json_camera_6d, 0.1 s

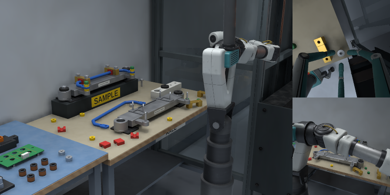R 433 -90 2598, 0 95 32, 100 0 2, 40, tips 0 -26 199, 23 13 200, -23 13 200. Base. Camera 1648, 0 -95 -32
{"arm": {"position": [0.433, -0.090, 2.598], "rotation": [-0.022, -0.318, 0.948, 1.000, -0.005, 0.022], "gripper": 0.040, "thumb": [0.000, -0.026, 0.199], "index": [0.023, 0.013, 0.200], "middle": [-0.023, 0.013, 0.200]}, "base": [0.000, 0.000, 0.000]}

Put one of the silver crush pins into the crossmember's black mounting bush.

{"arm": {"position": [0.433, -0.084, 2.600], "rotation": [-0.023, -0.318, 0.948, 1.000, -0.005, 0.022], "gripper": 0.040, "thumb": [0.000, -0.027, 0.199], "index": [0.023, 0.013, 0.200], "middle": [-0.023, 0.013, 0.200]}, "base": [0.000, 0.000, 0.000]}
